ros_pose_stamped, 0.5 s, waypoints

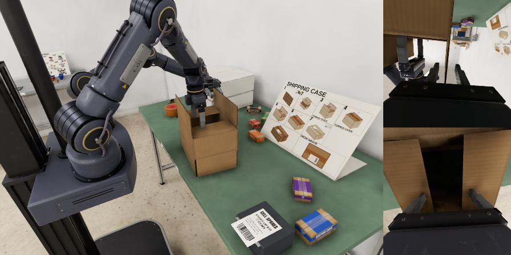R 470 -12 201, 0 0 -100, -14 -99 0, 110. L 608 70 256, -15 -98 -14, 99 -15 -1, 39. Base. Camera 131 -784 621, 32 82 -48, 91 -41 -9
right_pose: {position: {x: 0.4698, y: -0.0117, z: 0.2006}, orientation: {x: 0.997, y: -0.071, z: 0.000, w: 0.002}}
right_gripper: {position: 0.1100}
left_pose: {position: {x: 0.6082, y: 0.0700, z: 0.2557}, orientation: {x: 0.569, y: 0.494, z: -0.499, w: 0.427}}
left_gripper: {position: 0.0394}
base: {forward: 0.0000, left: 0.0000, turn_left: 0.000}

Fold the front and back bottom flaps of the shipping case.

right_pose: {position: {x: 0.4696, y: -0.0124, z: 0.1987}, orientation: {x: 0.997, y: -0.072, z: -0.001, w: 0.002}}
left_pose: {position: {x: 0.6083, y: 0.0700, z: 0.2557}, orientation: {x: 0.569, y: 0.494, z: -0.499, w: 0.427}}
left_gripper: {position: 0.0004}
